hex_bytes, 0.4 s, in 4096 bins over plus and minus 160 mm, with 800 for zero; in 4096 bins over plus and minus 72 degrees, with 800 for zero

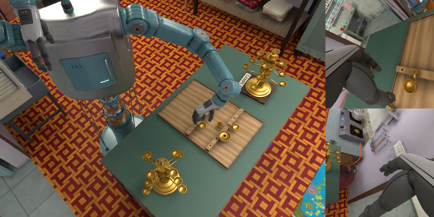R -378 484 527, 0 100 0, 15 0 -99, 96, tips 15 -12 123, 21 106 124, 4 106 125. L 127 985 559, 0 98 -20, 98 4 19, 37, tips 15 -11 124, 15 -82 126, 7 -44 74. Base. Camera 1939, -5 84 54, 100 7 0

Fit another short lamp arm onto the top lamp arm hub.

8008008008008008000008008008008008008008008008008DF86F9808287DB8D29C7800800800800800800800800800800800800
